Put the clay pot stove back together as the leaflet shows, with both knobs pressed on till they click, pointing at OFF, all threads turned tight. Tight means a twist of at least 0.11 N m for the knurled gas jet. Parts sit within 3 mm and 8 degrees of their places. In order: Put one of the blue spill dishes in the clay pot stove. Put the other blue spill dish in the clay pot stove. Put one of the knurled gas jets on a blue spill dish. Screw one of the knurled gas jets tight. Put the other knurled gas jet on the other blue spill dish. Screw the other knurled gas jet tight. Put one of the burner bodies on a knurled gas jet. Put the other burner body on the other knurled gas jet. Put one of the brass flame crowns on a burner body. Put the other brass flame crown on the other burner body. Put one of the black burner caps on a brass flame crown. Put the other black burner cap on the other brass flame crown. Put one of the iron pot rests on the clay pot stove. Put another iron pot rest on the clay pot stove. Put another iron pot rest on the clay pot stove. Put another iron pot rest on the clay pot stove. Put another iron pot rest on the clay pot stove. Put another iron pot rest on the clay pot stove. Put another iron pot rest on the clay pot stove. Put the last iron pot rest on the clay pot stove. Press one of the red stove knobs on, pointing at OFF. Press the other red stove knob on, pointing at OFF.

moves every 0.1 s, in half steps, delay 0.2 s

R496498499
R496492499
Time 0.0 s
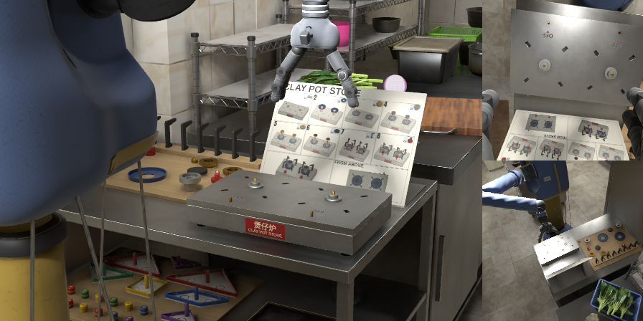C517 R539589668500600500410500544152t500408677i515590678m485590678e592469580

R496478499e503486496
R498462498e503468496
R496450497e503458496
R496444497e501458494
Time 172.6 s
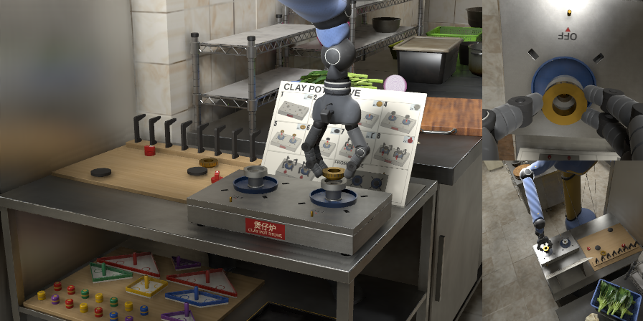C517 R550630657500600500413500550046t500465676i515534678m485534678e481490588

hold
hold
hold
R496496499
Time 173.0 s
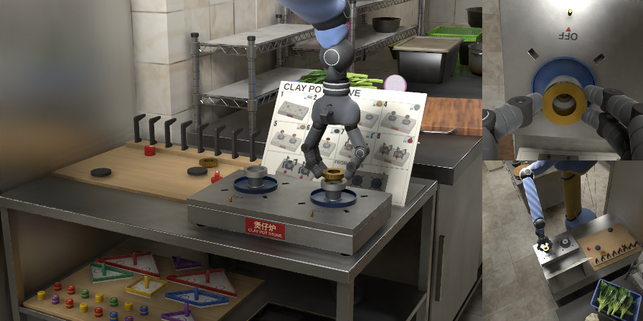C517 R550630657500600500413500549046t500465676i515534678m485534678e481490588

R496496499
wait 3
R496496497
R496500497
R498502498
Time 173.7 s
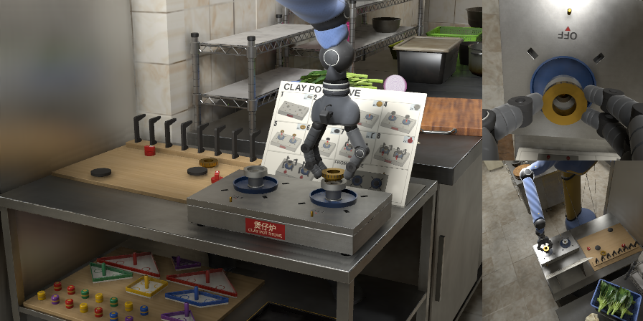C517 R550630658500600500413500549046t500465676i515534678m485534678e481490588

R498504498
R498504498
R496504497
R496504497
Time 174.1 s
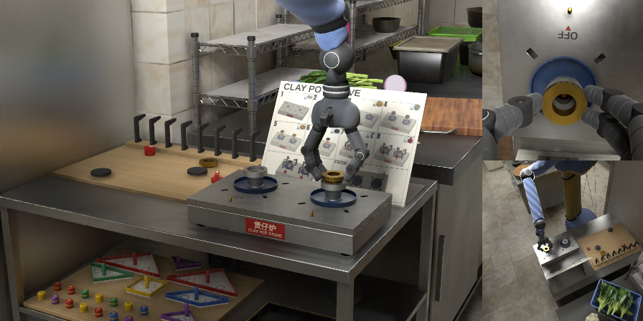C517 R550632658500600500413500549046t500465676i515534678m485534678e482491589

R496504497
R498504498
R498494498
hold
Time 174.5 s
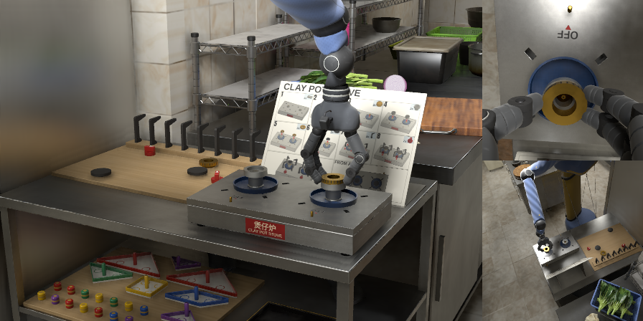C517 R550633657500600500413500549046t500465676i515534678m485534678e482491589

hold
hold
hold
hold
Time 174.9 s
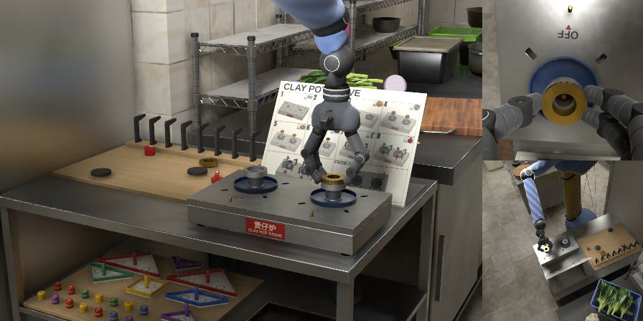C517 R550633657500600500413500549046t500465676i515534678m485534678e482491589

R496496497t500514497i500487497m500488497
R496498497t500506499i500495499m500495499
Rt500499500i500501500m500501500
Rt500499500i500502500m500502500
Rt500498500i500503500m500503500
Rt500497500i500504500m500504500
Rt500493500i500506500m500506500
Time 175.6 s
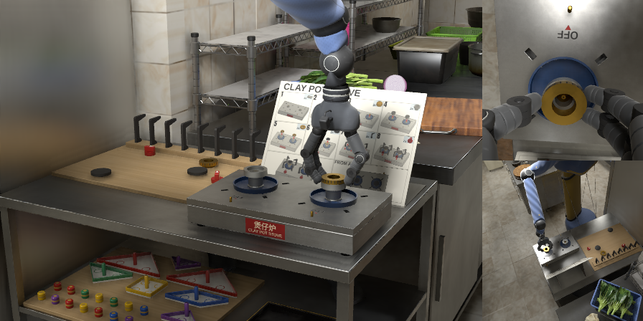C517 R550633657500600500413500549051t500463676i515537678m485536678e482491589

Rt500494500
Rt500496500i500503500
hold
hold
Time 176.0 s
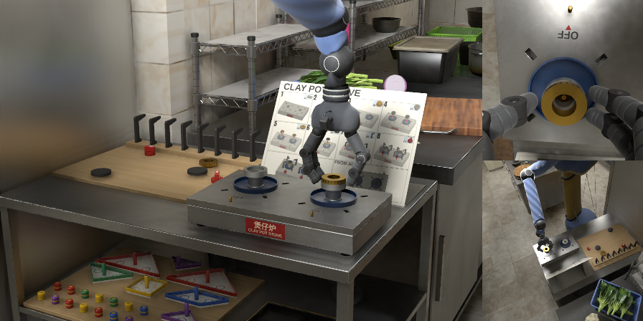C517 R550633657500600500413500549063t500457676i515542678m485542678e482491589

hold
R498474500t500499500i500501500m500501500
R493452505
R478450527
R459462556
R442482586
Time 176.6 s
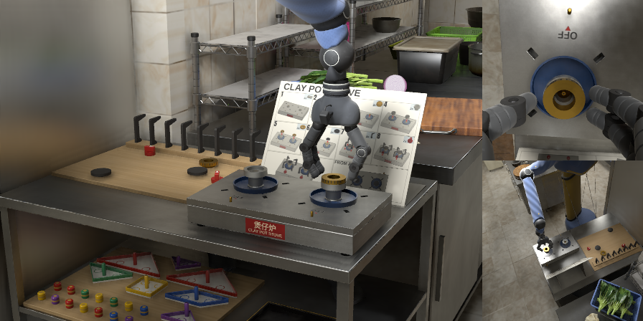C517 R549627658501600500413500549064t500456676i515542678m485542678e481489587

R431502603
R424516609
R426518608
R427520606
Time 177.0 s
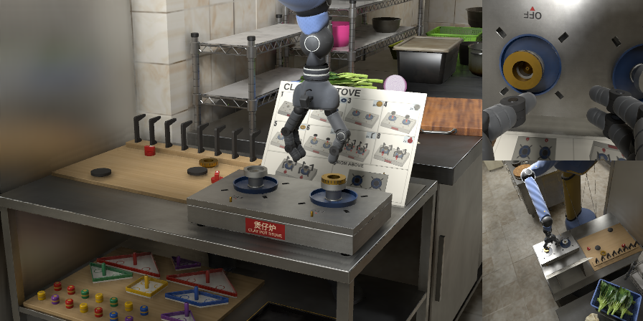C517 R537625678500600500413500549064t500456676i515542678m485542678e482492596

R427518606
R424520608
R424520608
R426520608e489534593
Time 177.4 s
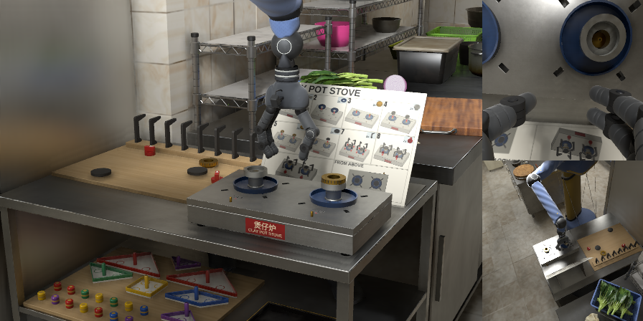C517 R521630701500600500413500549064t500456676i515542678m485543678e482499612

R427520606e486532601
R426518608
R425520604
R425520606
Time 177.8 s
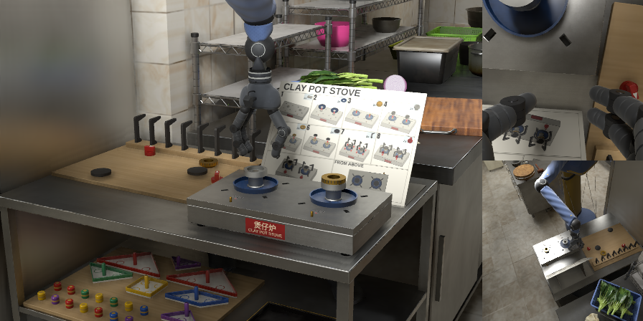C517 R505636725500600500413500549064t500456676i515542678m485543678e479506631

R427520606
R427520606
R429520604e455532608
R434520595e453528604
